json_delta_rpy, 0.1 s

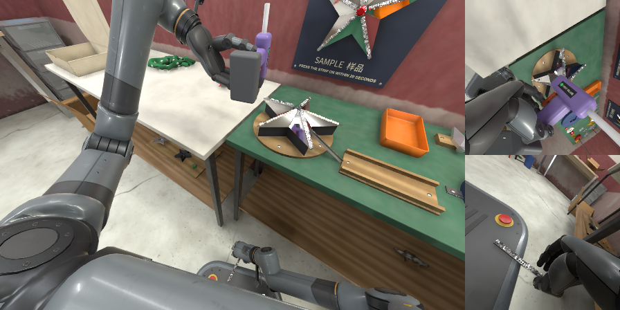R 265 10 273, 0 0 -100, 28 96 0, 20, tips 17 29 123, 25 65 124, 6 65 124, -14 65 121. L 519 72 1050, -17 -98 3, -7 4 100, 38, tips 17 -22 124, 27 -86 125, 6 -67 126, -14 -67 121. Base. Camera 127 18 1175, 65 15 -75, 23 -97 0

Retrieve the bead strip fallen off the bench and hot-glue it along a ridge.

{"right": {"position": {"x": -0.1, "y": -0.2, "z": -2.3}, "grip": 0.20}, "left": {"grip": 0.24}}
